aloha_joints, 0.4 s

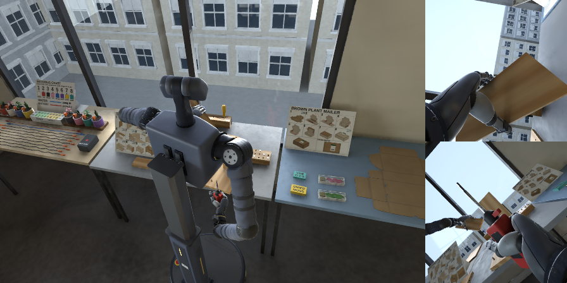R joints -24 23 -61 70 28 72 52, 152 -15 944, 36 93 5, 89 -36 26, 0, tips 24 33 125, 21 47 112, 6 33 95, -8 33 95, -26 44 104. L joints 27 69 -65 114 -34 -50 64, 541 362 1087, 61 48 -63, -78 48 -40, 96, tips 15 16 121, 21 -111 121, 4 -110 125, -12 -110 121, -28 -103 103. Torso joints 929. Base. Camera -613 -635 2225, 59 45 -67, 55 -83 -8
[0.464, 1.196, -1.138, 1.987, -0.587, -0.880, 1.109, 1.00, 0.015, 0.016, 0.121, 0.021, -0.111, 0.121, 0.004, -0.110, 0.125, -0.012, -0.110, 0.121, -0.028, -0.103, 0.103, -0.425, 0.404, -1.056, 1.226, 0.492, 1.261, 0.910, 0.00, 0.024, 0.033, 0.125, 0.021, 0.047, 0.112, 0.006, 0.033, 0.095, -0.008, 0.033, 0.095, -0.026, 0.044, 0.104, 0.929, 0.000, 0.000, 0.000]

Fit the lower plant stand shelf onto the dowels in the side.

[0.468, 1.190, -1.138, 1.981, -0.583, -0.879, 1.101, 1.00, 0.010, -0.003, 0.124, 0.021, -0.100, 0.124, 0.004, -0.098, 0.126, -0.011, -0.099, 0.124, -0.028, -0.103, 0.103, -0.426, 0.407, -1.054, 1.233, 0.496, 1.251, 0.908, 0.00, 0.020, 0.054, 0.119, 0.019, 0.033, 0.104, 0.006, 0.026, 0.078, -0.006, 0.025, 0.085, -0.017, 0.036, 0.098, 0.929, -0.097, -0.002, 0.053]
